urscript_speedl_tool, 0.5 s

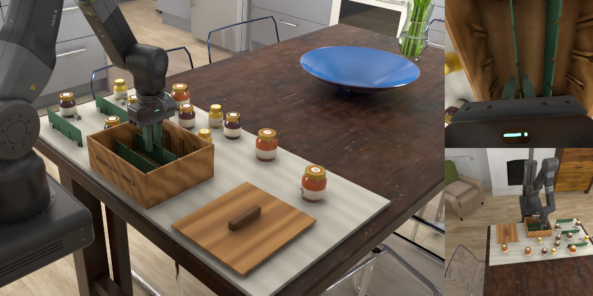R -165 630 1108, 0 100 0, -72 0 -69, 17. Base. Camera 697, 1 50 87, 100 -2 0

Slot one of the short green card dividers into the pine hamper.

speedl(in_tool([-0.085, -0.017, -0.123, 0.00, 0.00, 0.00]), a=5)
rq_move(216)
set_base([0.000, 0.000, 0.000])
